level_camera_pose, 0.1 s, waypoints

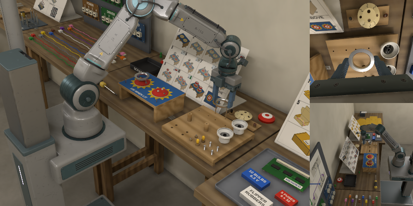R 271 720 1172, -2 100 -2, 65 0 -76, 64. Base. Camera 821, 1 53 85, 100 -1 0
R568680543498600498565500424064 B500500500

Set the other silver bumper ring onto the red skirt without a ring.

R563670546498600498565500424060
